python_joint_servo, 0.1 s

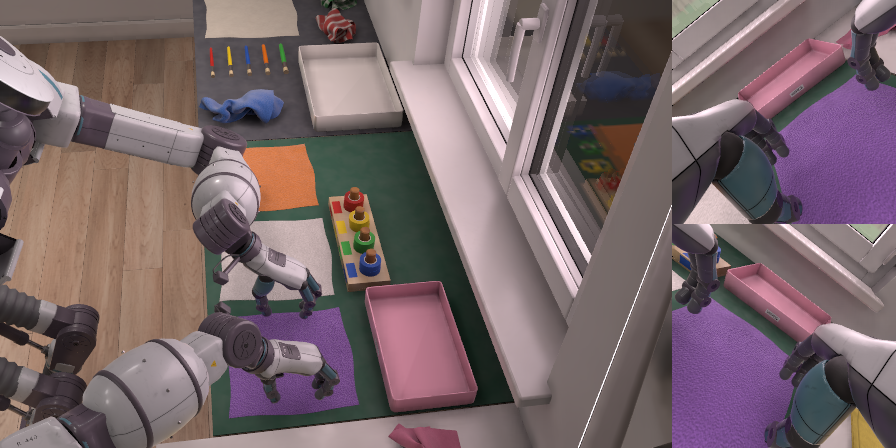R joints 128 76 -100 121 61 -52 43, 700 -335 46, 2 1 -100, 98 21 3, 62, tips 21 17 153, 30 99 154, 6 99 155. L joints 98 15 -68 113 29 -107 75, 680 -136 48, 2 0 -100, -100 1 -2, 56, tips 21 -20 153, 30 -96 155, 5 -96 155. Torso joints 285. Base. Camera 675 -1175 1287, 7 72 -69, 100 -6 4
right.servo_j([2.231, 1.321, -1.739, 2.106, 1.064, -0.911, 0.759])
right.gripper.move(0.062)
right.move_thumb(0.021, 0.017, 0.153)
right.move_index(0.030, 0.099, 0.154)
right.move_middle(0.006, 0.099, 0.155)
left.servo_j([1.714, 0.254, -1.195, 1.977, 0.504, -1.860, 1.307])
left.gripper.move(0.056)
left.move_thumb(0.021, -0.020, 0.153)
left.move_index(0.030, -0.096, 0.155)
left.move_middle(0.005, -0.096, 0.155)
torso.move(0.285)
base.move(0.000, 0.000, 0.000)

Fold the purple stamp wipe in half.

right.servo_j([2.230, 1.321, -1.739, 2.105, 1.063, -0.910, 0.759])
right.move_thumb(0.022, 0.017, 0.153)
left.servo_j([1.711, 0.252, -1.197, 1.977, 0.499, -1.867, 1.316])
left.gripper.move(0.057)
